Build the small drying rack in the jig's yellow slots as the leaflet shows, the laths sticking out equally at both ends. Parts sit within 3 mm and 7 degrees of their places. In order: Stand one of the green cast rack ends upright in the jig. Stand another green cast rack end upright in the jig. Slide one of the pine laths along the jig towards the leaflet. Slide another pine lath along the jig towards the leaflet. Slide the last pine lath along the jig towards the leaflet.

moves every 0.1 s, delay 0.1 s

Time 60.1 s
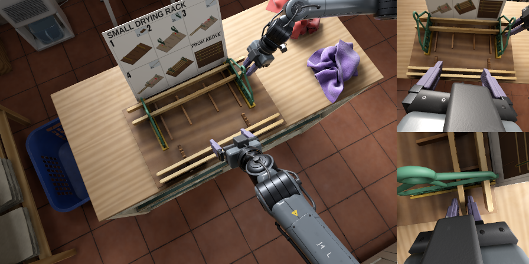C574 R548741382462590480456501590024e649666399 L523700303471576559593509534094e573614201

R503488501
R506477499500500500494
R512476488
R518482472500500499500
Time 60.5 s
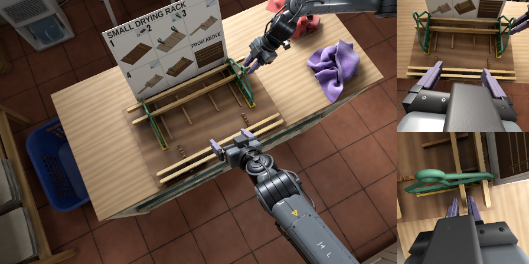C574 R551733380461590481456500590024e652668402 L522700303471576559593509534094e573614201

R522491460
R521498457
R521501455
R521502454
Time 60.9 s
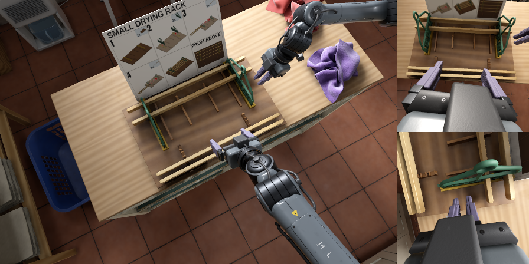C574 R560731361462591481456500590018e659675397 L523700303471576559594509534094e573614201

R521502455
R521502455
R519501458
R517501464
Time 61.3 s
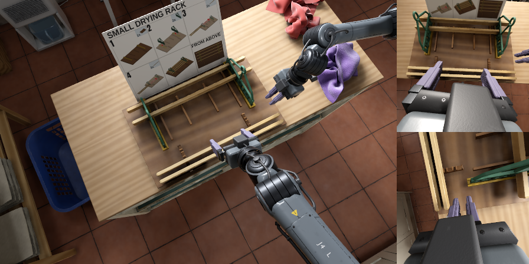C574 R570731342462591481456501590018e664681390 L523700303471576559593509534094e573614201

R512501474
R508501482
R504500491
hold
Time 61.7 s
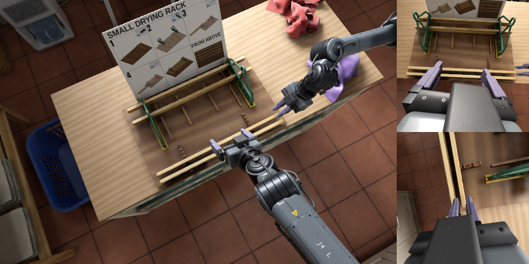C574 R574732334462591481456501590018e666683386 L523700303471576559593509534094e573614201

hold
hold
hold
R497509499501500500500
R494517498
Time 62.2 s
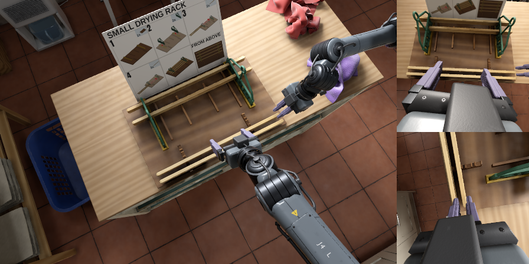C574 R574732334462591481456501590018e665683387 L523700303471576559593509534094e573614201

R495520498
R498519499
R500516500
R500512500
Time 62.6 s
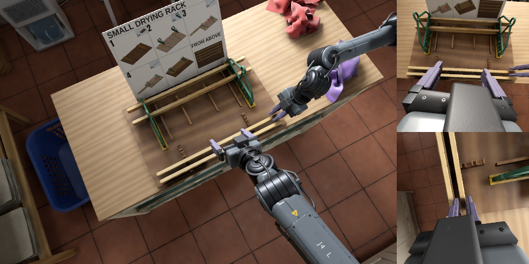C574 R572741333462591481456500590018e665683387 L523700303471576559593509534094e573614201

R499507500
R500502500
hold
R500500500500501500482
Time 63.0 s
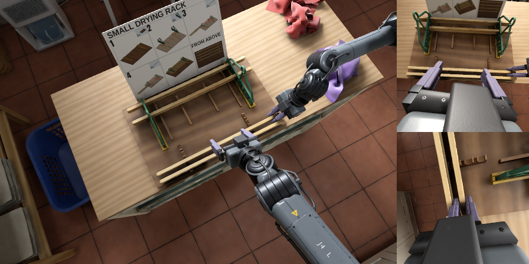C574 R572743333462591481456500590018e665683388 L523700303471576559593509534094e573614201

R500500500
hold
hold
hold
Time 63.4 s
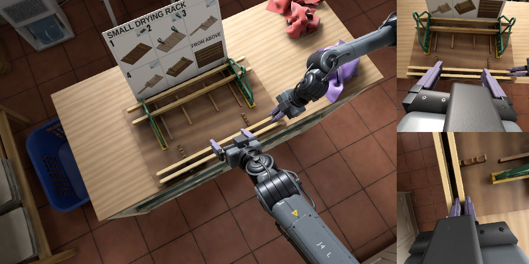C574 R572743333462591482456500590012e665683387 L523700303471576559593509534094e573614201

hold
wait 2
R501490500e498498503
R503481502500500501500e500499503
R508474506
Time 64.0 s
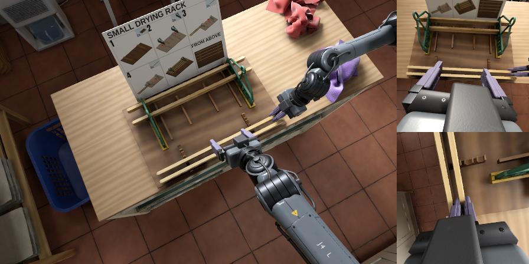C574 R572739333462591482456500590011e665682388 L522700303471576559593509534094e573614201

R519474510499500502500
R530481518
R539491525
R542496528
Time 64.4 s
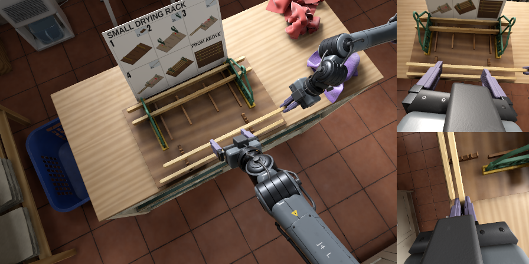C574 R584731341460590481456499590011e676685393 L523700303471576559594509534094e573615201

R542497529
R543498529
R543498528500500499500
R543497528e541490525
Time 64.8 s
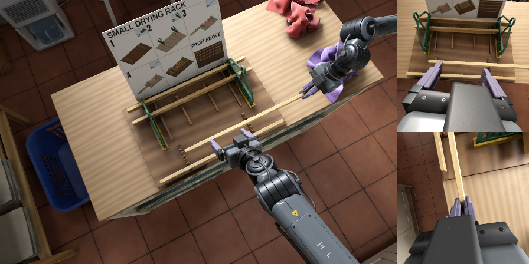C574 R603729354461590482456499590011e694685403 L523700303471576559594509534094e573614201

R542497528
R543497529
R543497528500500499500
R543497528
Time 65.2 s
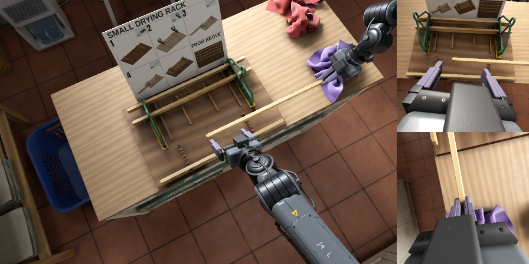C574 R622728367462591482456500590011e715677414 L523700303471576559594509534094e573614201

R542497528
R542497529
R542497529500500500500
R542497529501500499500
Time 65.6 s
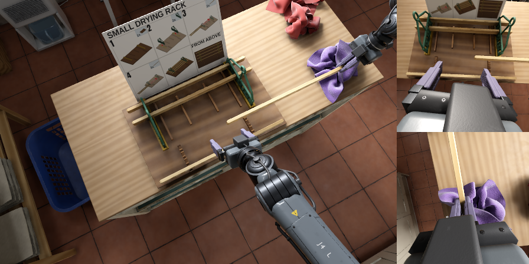C574 R641726380462591482456500590011e736660423 L523700303471576559594509534094e573614201

R543497529
R542497528
R543497529
R540497531500500499500
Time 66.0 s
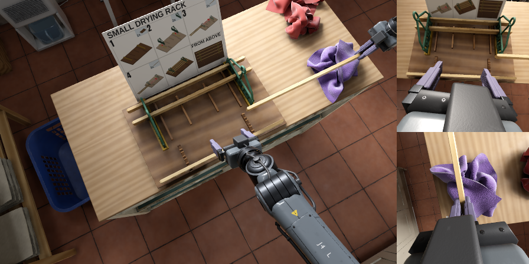C574 R660725392463591482456500590011e749629432 L523700303471576559594509534094e573614201

R533498535
R513501541501500498500
R494505545502500497500
R481510541502500497500
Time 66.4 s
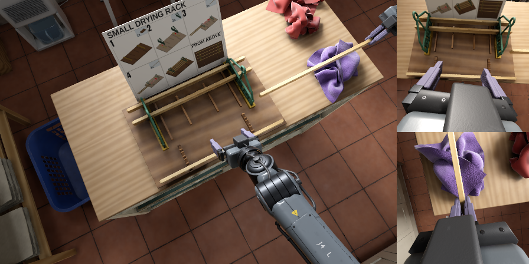C574 R666726410466593483456500590011e744611438 L523700303471576559593509534094e573615201

R480514534
R484514523
R489511514
R495506506
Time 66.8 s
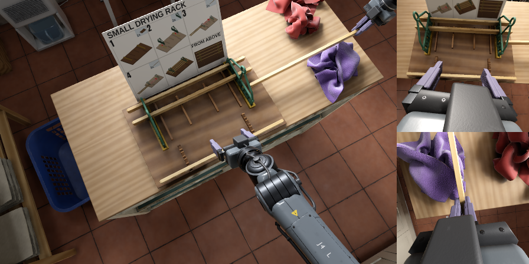C574 R659731421468593484456500590011e747630433 L523700303471576559593509534094e573614201

hold
hold
hold
R495500499
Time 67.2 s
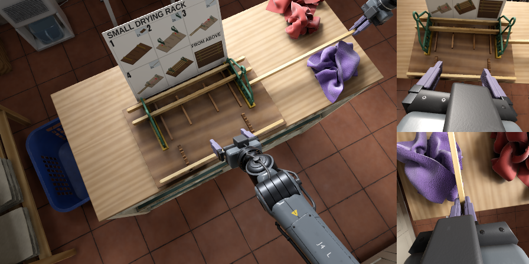C574 R659732421468593484456500590011e747631432 L523700303471576559593509534094e573614201

R490500497
R486501494
R485501493
R483501492
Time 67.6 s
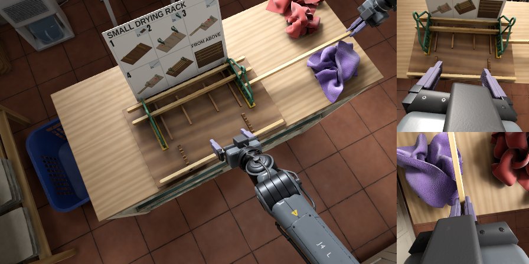C574 R654732419468593484456500590011e745639431 L523700303471576559593509534094e573615201

R480502491
R470505486499500502500
R460507481
R453507477499500503500
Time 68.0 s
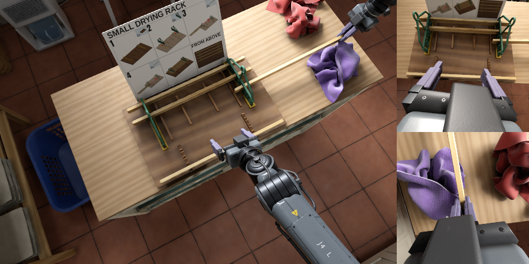C574 R641734412467593484456500590011e737654427 L523700303471576559593509534094e573615201

R451507477
R451507477499500502500
R450506476499500502500
R450505476499501502500
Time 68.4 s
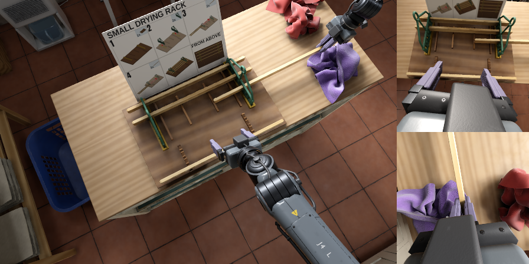C574 R620738402465592483456500590011e718670422 L522700303471576559593509534094e573615201

R451504477499501502500
R451503477499500502500
R451503477499500502500
R451503477
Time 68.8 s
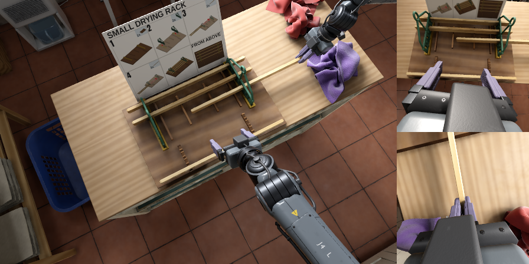C574 R598740391464591482456500590011e697677415 L523700303471576559593509534094e573615201

R452502477500500502500
R454501478500500503500
R459501480
R469500485
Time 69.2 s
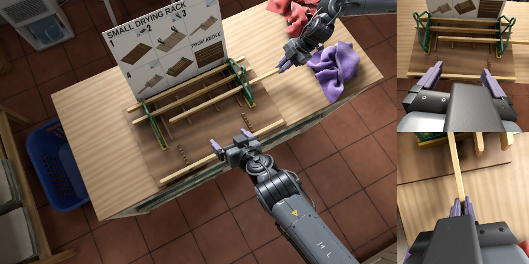C574 R578741381462591482456499590011e679679408 L523700303471576559593509534094e573615201

R479499491
R491500496499500501500
R497500499
hold
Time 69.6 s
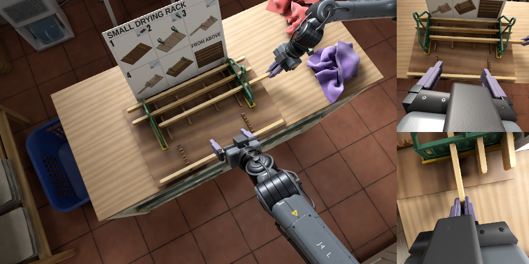C574 R573741379462590482456500590011e674678406 L523700303471576559593509534094e573614201

R500499500
hold
R497499498
R493499496500500500500
R489499494
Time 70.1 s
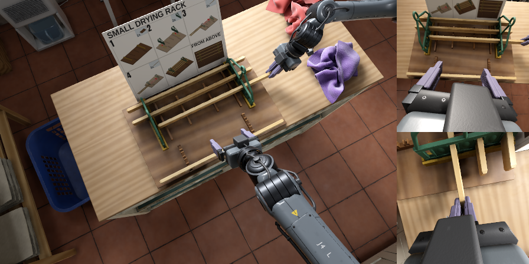C574 R571741378462591482456500590011e672678405 L523700303471576559593509534094e573614201

R487499494
R484499492
R479499490
R474499487
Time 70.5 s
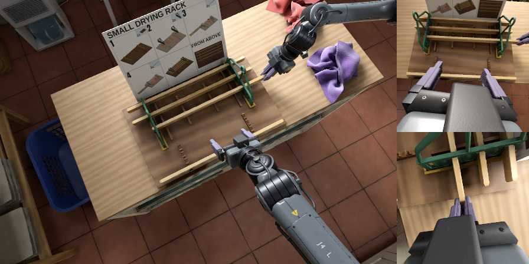C574 R564741374463591482456500590011e665676401 L523700303471576559593509534094e573615201

R472499487
R478499489
R485499493
R493499497
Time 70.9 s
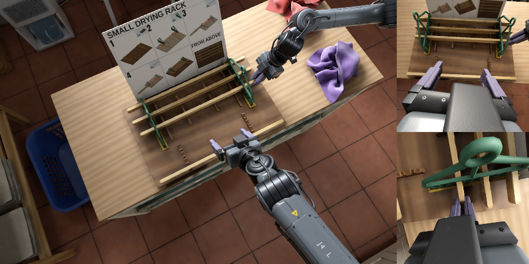C574 R555741369463591482456500590011e656673397 L523700303471576559593509534094e573615201

R497499499
hold
R500498500
hold
hold
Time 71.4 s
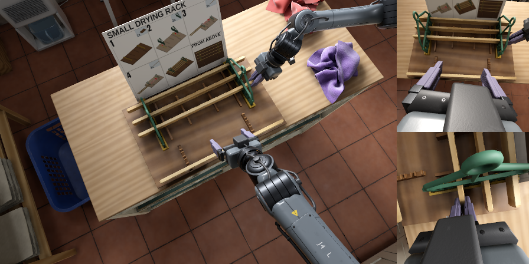C574 R554741369463591482456500590011e655673396 L523700303471576559593509534094e573615201

R499499500500500501513
hold
hold
hold
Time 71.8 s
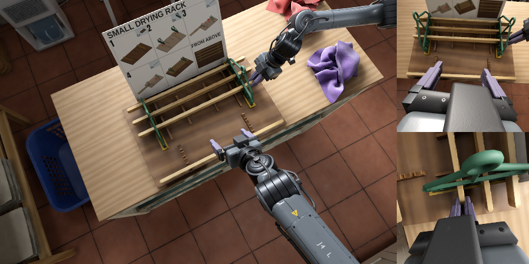C574 R554740369462591482456499590024e655673396 L522700303471576559593509534094e573614201

R501501500500500500500
hold
hold
hold
R503487501
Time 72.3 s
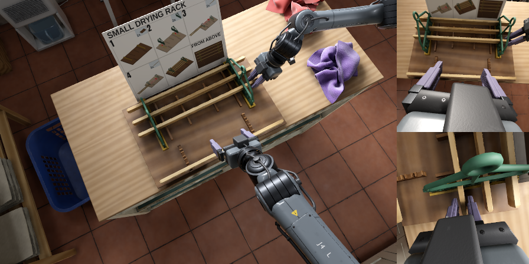C574 R554740369462591482456499590024e655673396 L523700303471576559593509534094e573614201

R507475499500500500494
R514476486
R520484468
R522493456
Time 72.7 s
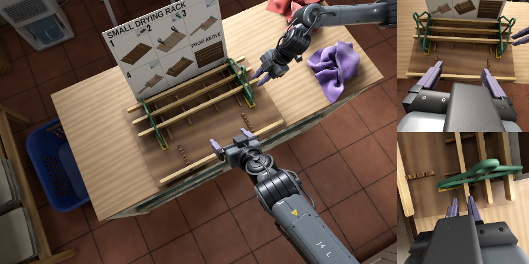C574 R560731363462591482456499590018e659676396 L523700303471576559594509534094e573615201

R522499453
R523502452
R522502453499500500500
R520502455
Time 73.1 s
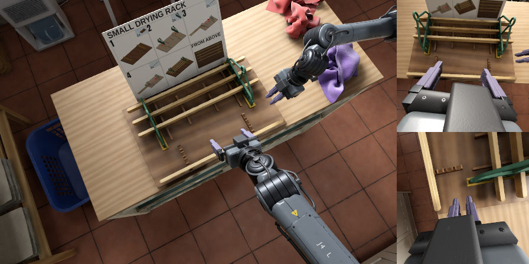C574 R570731342462591482456499590018e665682388 L523700303471576559593509534094e573614201

R518502459
R514502470
R510501481
R505500491
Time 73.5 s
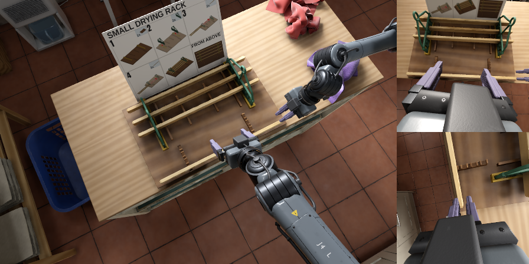C574 R576732329462591482456500590018e667685384 L523700303471576559593509534094e573614201

R501500497
hold
hold
R497508498
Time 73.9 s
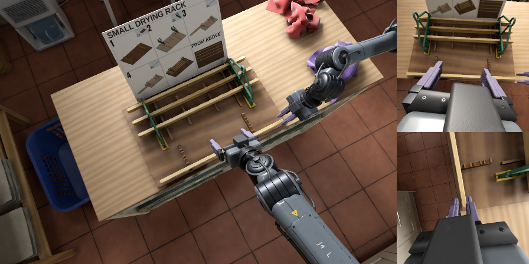C574 R577732327462591481456500590018e668685383 L523700303471576559593509534094e573614201

R494516497
R495520498
R498519500
R500516500
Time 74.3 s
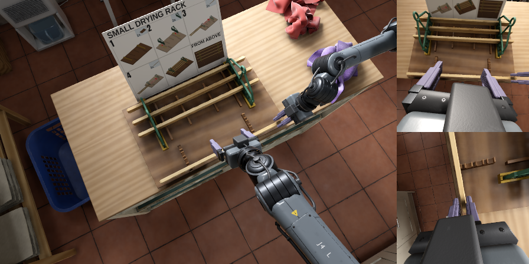C574 R575740326462591482456500590018e667684384 L522700303471576559593509534094e573614201

R500512500
R500507500
hold
hold
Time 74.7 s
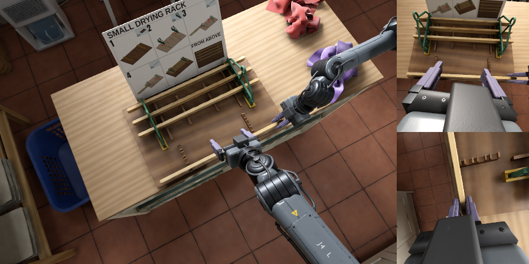C574 R575743326462591482456500590018e667684385 L523700303471576559593509534094e573614201

R500499500500499500482
hold
hold
hold
hold
